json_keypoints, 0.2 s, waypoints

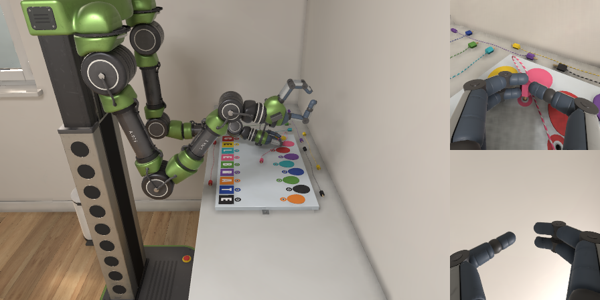R 640 -221 1307, 90 0 43, -43 0 90, 25, tips 0 -22 130, 12 20 131, -12 20 131. L 633 283 901, 81 47 -34, 48 -88 -6, 4, tips 0 13 128, 12 -4 131, -12 -12 131. Base. Camera 418 -1090 1629, -3 87 -50, 100 2 -3
{"right": {"points": [531.5, -220.8, 1255.0, 649.4, -221.0, 1286.4, 630.2, -220.9, 1326.7], "thumb": [0.0, -21.6, 129.6], "index": [11.5, 20.2, 130.7], "middle": [-11.5, 20.2, 130.7]}, "left": {"points": [535.5, 226.8, 942.7, 638.9, 272.5, 900.7, 627.3, 293.6, 902.0], "thumb": [0.0, 13.3, 128.3], "index": [11.5, -4.2, 131.4], "middle": [-11.5, -11.6, 130.8]}, "base": [0.0, 0.0, 0.000]}

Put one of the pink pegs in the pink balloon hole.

{"right": {"points": [531.5, -220.8, 1255.0, 649.4, -220.9, 1286.4, 630.2, -220.9, 1326.7], "thumb": [0.0, -21.3, 130.1], "index": [11.5, 20.5, 130.8], "middle": [-11.5, 20.5, 130.8]}, "left": {"points": [532.0, 225.2, 938.8, 634.3, 272.7, 896.6, 624.7, 290.2, 897.8], "thumb": [0.0, 11.4, 127.5], "index": [11.5, -0.4, 128.7], "middle": [-11.5, -9.0, 129.4]}, "base": [0.0, 0.2, 0.000]}
